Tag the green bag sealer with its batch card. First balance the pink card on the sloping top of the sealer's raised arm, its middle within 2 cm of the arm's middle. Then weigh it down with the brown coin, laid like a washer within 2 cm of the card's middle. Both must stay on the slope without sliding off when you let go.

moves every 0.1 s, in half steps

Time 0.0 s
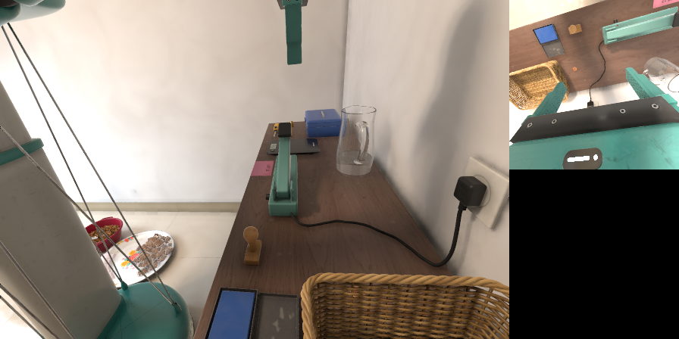C526 R517505361500600500515500599110e464447350

R497498504
R502508502499500494500
R507524505500500486496e487544478
R513544508502498476500
R518558515501496468500
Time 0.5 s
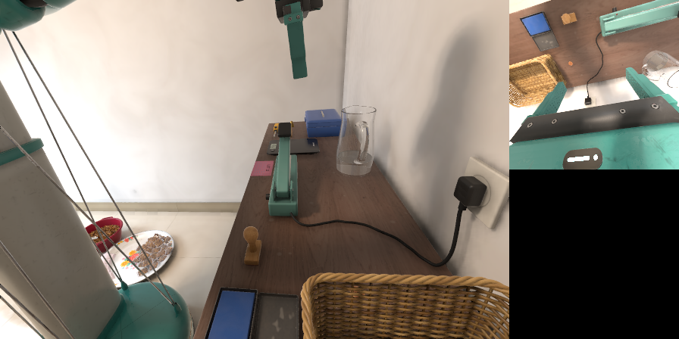C526 R519510361509600500515499599110e461456347

R516566525503494466500
R503562545504490472500
R486556563502484484500
R469548582502476498500
R455540594502472510500
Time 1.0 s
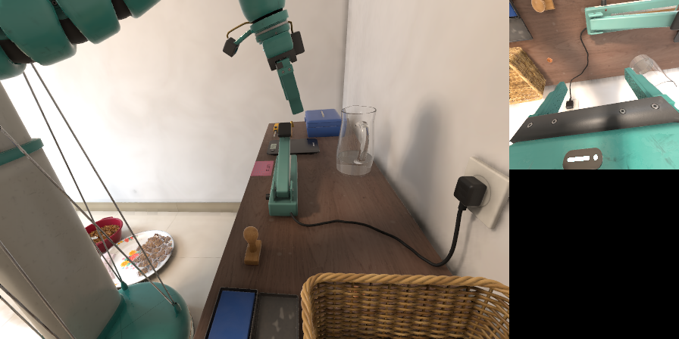C526 R517527377525597505499495600106e452474350

R448536601501472516497
R446536601499472520500
R446536599499470520500
R446534599499470520500
R444534599501472520500
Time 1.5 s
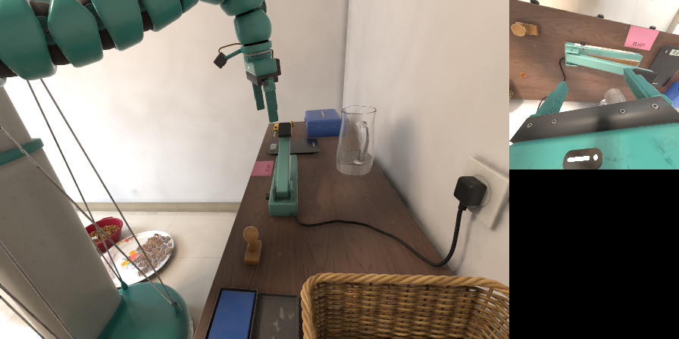C526 R503537402505599509474493596103e453477365

R446532599501472520500
R448532599499472518500
R448532597499472518500
R453534592500468514500
R462536587499464506500
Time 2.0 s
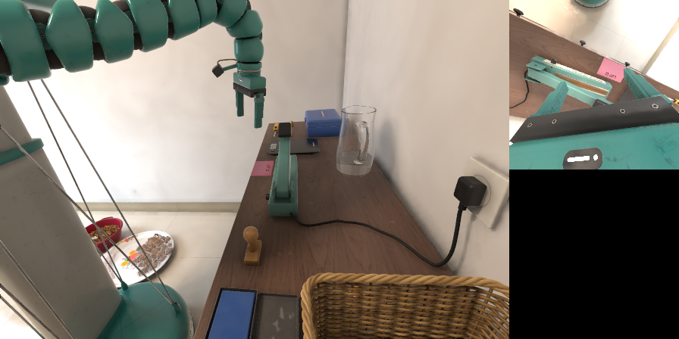C526 R490546427487599508450487586103e456479385

R480538578499460494500
R493544568499454484500
R509544558500450476500
R514546555500446472500
R518546555501446470500
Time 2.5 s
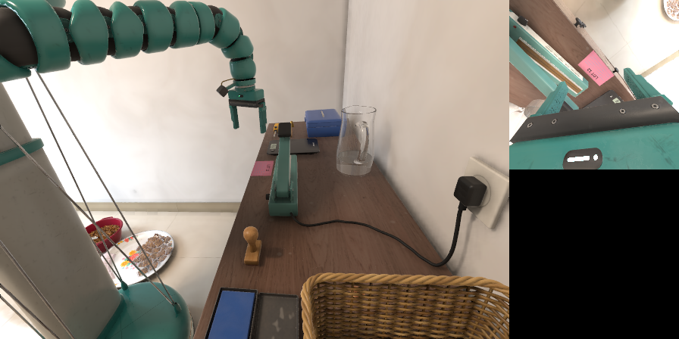C526 R491559444501600504417498555103e452481402

R517544557501446468500
R516544555501448468500
R514540551502452472500
R512528538501464478500
R508518524501476484500
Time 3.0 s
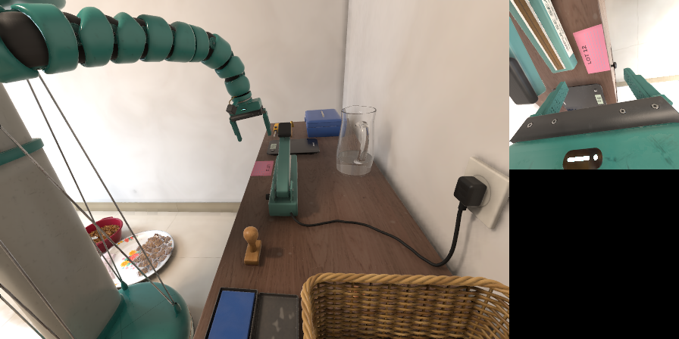C526 R494569457520598509403518518103e446487412

R506506511502488490500
hold
hold
hold
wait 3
R496496501
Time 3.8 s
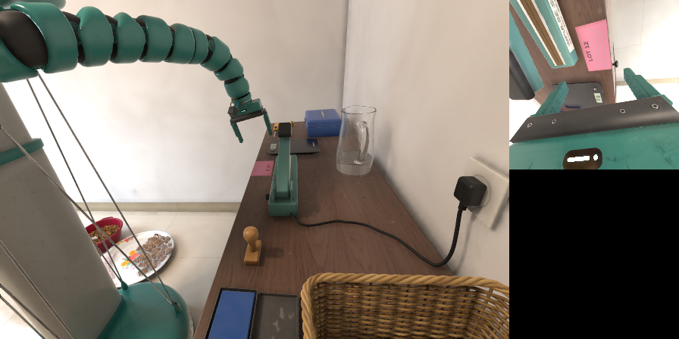C526 R495570458522597511403521515103e446487412

hold
hold
hold
R498502500
R498512500e500512500
R498528500
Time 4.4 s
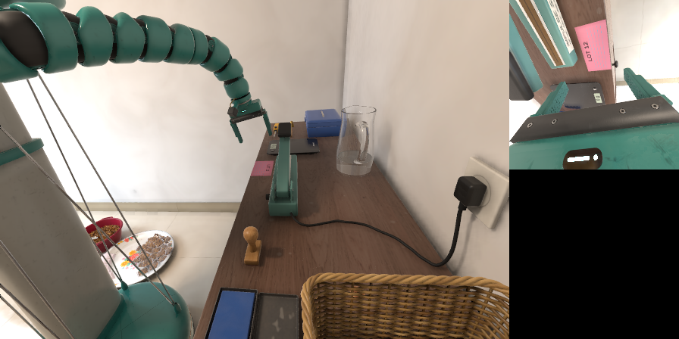C526 R494571458523597511403521515103e446488412

R498540502e500538500
R498546500e500546498
R498546500e500550498
R500542500e500546498
R498544500e500546498
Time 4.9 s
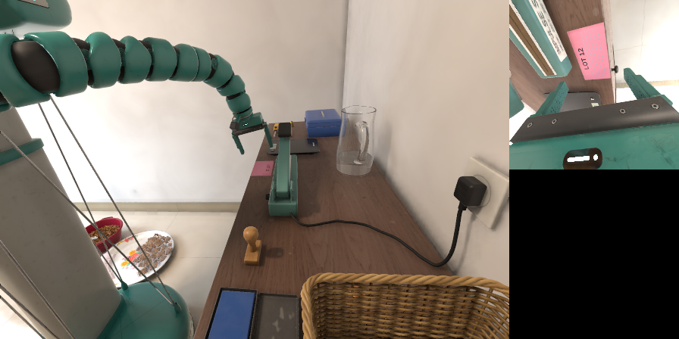C526 R494582458522597511403521515103e446500412

R498544500e500548500
R498542500e500546498
R498544502e500546498
R500546500e502548500
R498542500e500546498
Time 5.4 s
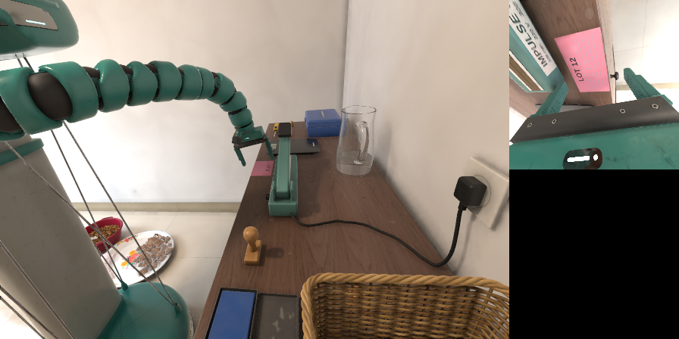C526 R494595458522597511403521515103e446512412

R498530500e500538498
R498514500e500522498
hold
hold
hold
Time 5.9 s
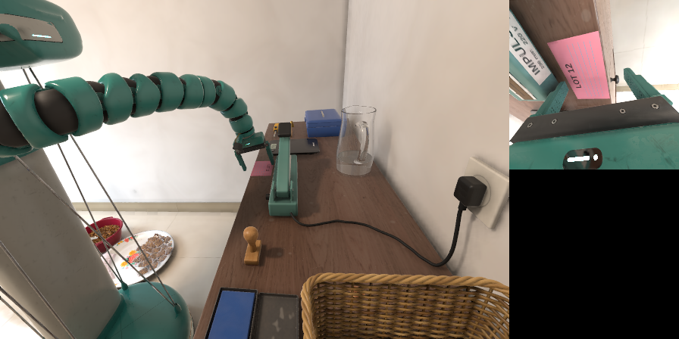C526 R494599458523597511403521515103e446517412

hold
hold
R500502500
R504504499
R506506499
R507506497
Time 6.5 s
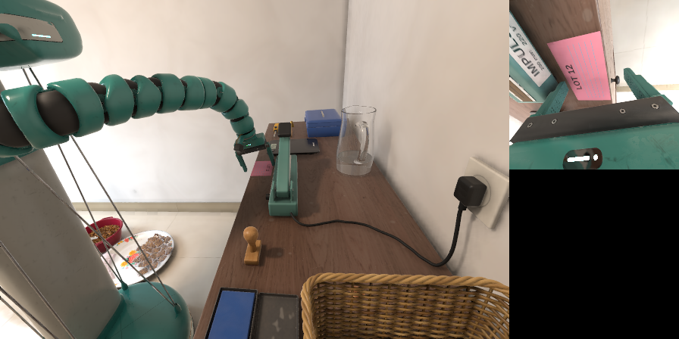C526 R495600458522597511403521515103e446518412

R505506497
R502508498
R500510502
R498510502
R498498500
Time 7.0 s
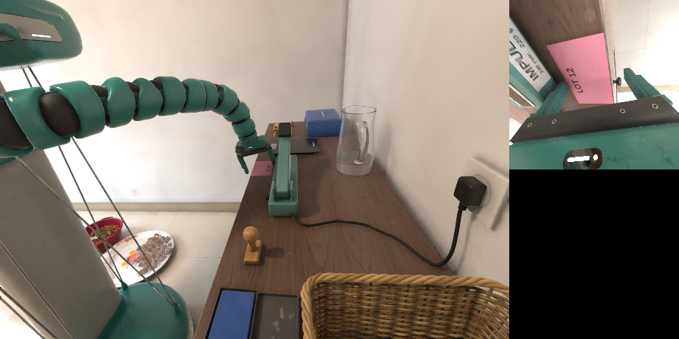C526 R496602457523597510403521515103e447519412

R498498500
hold
hold
hold
hold
R496498501500500502497
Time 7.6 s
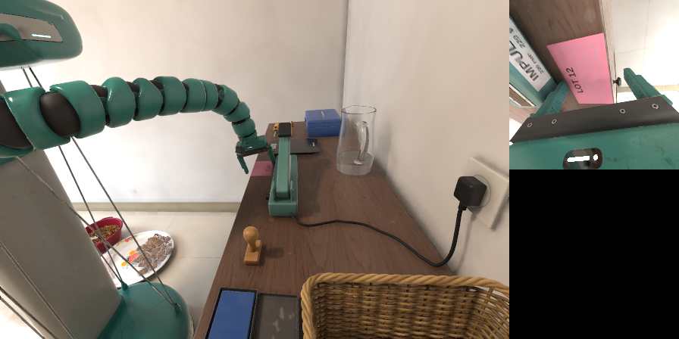C526 R496602457522597510403521515103e447519412

R491494503502500510500
R487488504505500521496
R486490500504500527500
R490490498504500525497
R492494499501500516500
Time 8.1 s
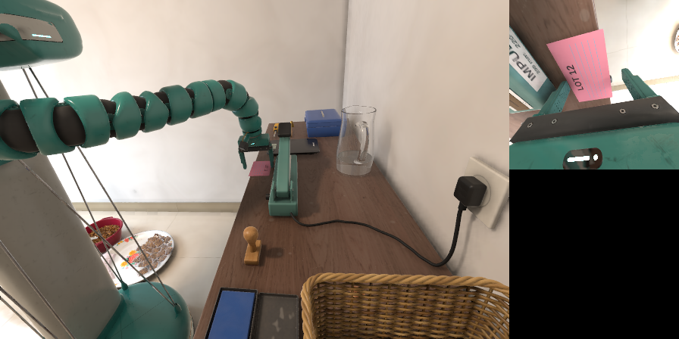C526 R494600458506599514401504516096e451524412

R494498499499500506497
hold
R498500498500500500497
hold
R498500500500500500497
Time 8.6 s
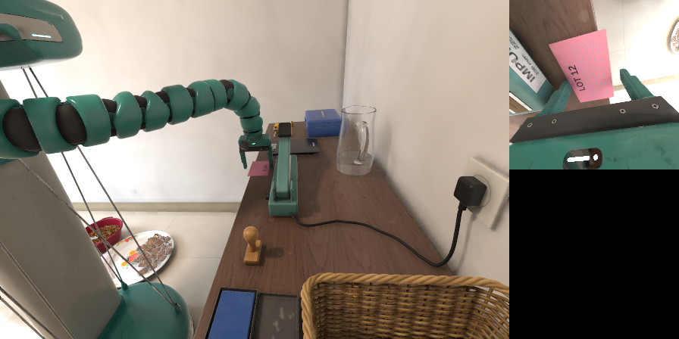C526 R494600458503599514401501515090e451524413

hold
R498498498500500500497
R498498498
R498500500500500500497
hold
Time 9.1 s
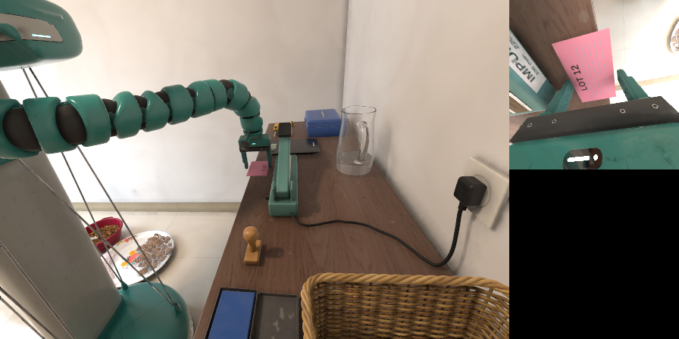C526 R494600458503599514401501515081e451524413

R498498500500500500497
hold
R498498500500500500497
hold
hold
hold
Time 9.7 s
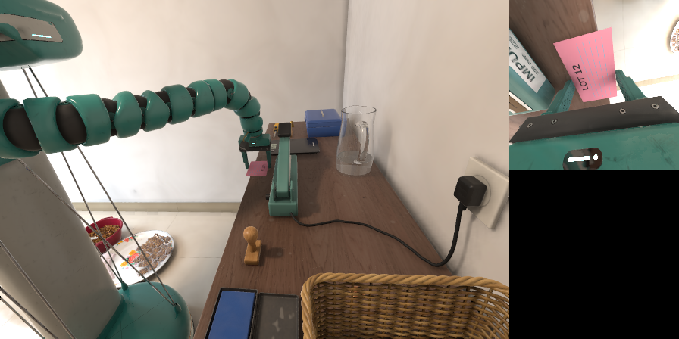C526 R494600458503599514401501515076e451524413

R498492500
R498482498
R497464495
R497448493502500500500
R496430485504498499500
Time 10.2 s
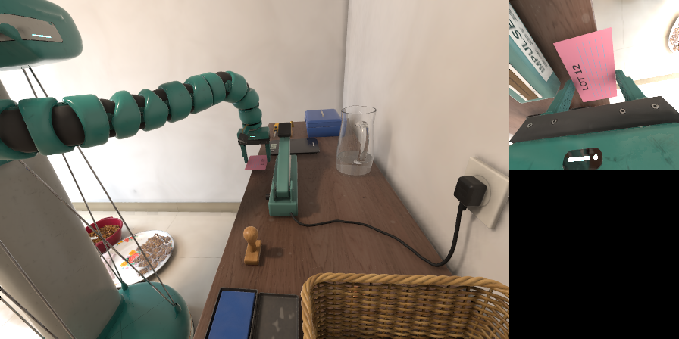C526 R494593457503599514401501516076e451521411

R494420473506498499500e502466450
R493410467510496502500e510442437
R490406460510496502500
R490404458508496501500
R494410459508496501500e508432434
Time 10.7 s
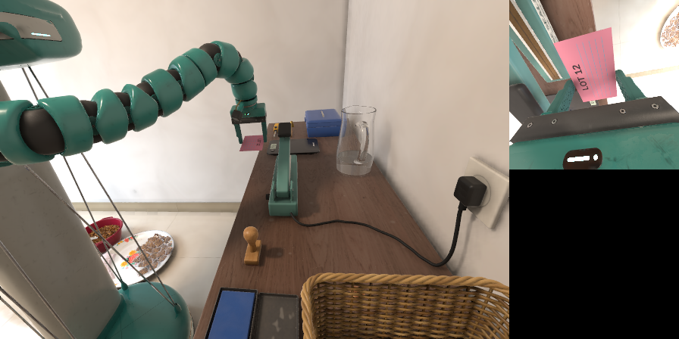C526 R492567448503597522401501512076e451512396

R505422452510496502500
R516432440510498500500
R531452434510498500500
R548474427510500498500
R558494424510502498500
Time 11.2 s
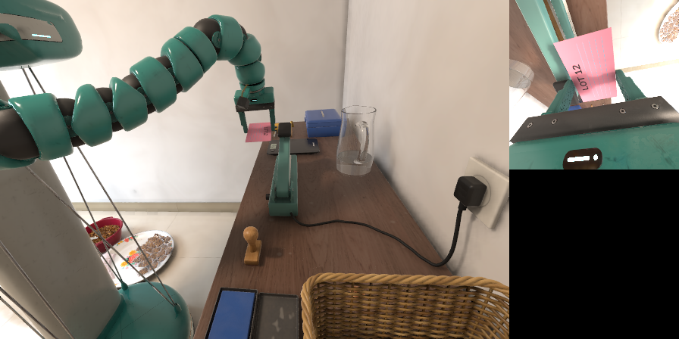C526 R500555430505595531401501512076e454505379

R564502429512504498500
R564514441512506500500e534486437
R558522452512506500500
R541526470508504499500
R524530490504502499500
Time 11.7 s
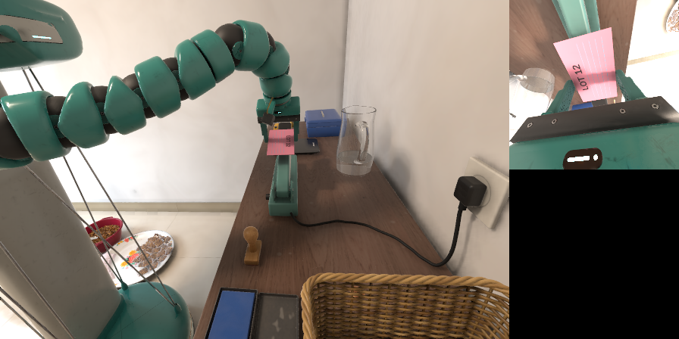C526 R515561418506591540401499515076e462506365

R510528502
R501520504
R497510506
hold
hold
hold
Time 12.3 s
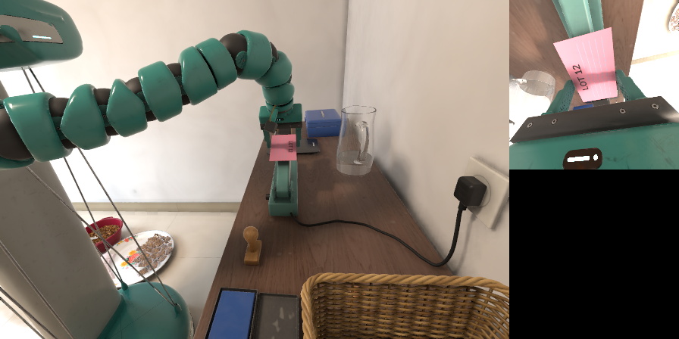C526 R515564418506591540401500516076e463509366

R497504504
R499508506
R499514506502500498500
R501514506
R499512506
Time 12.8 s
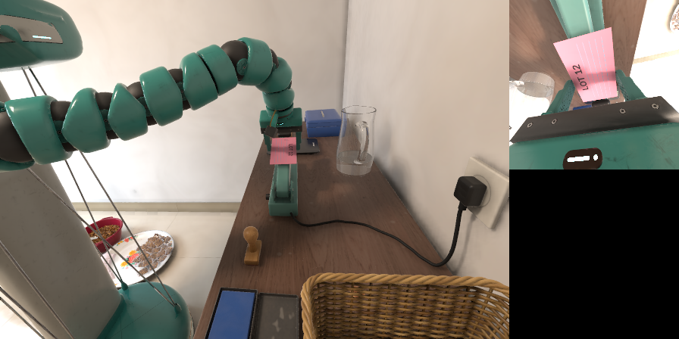C526 R516568419507591541401500516076e463511366

R499506506498500500512
R500502502
hold
hold
hold
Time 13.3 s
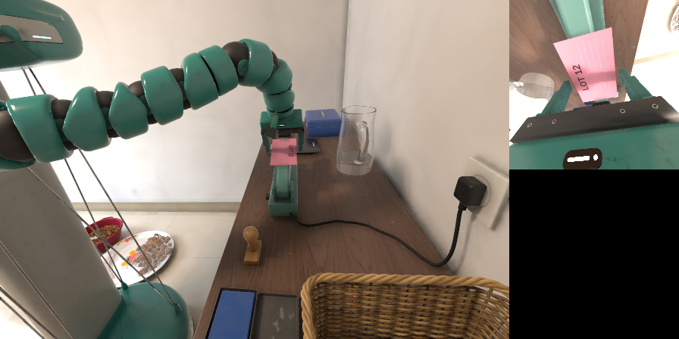C526 R516568419507591541401500516088e463511367

hold
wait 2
R498492500
R497486495500500500495
R499482484498496500500
R499484465492490499488
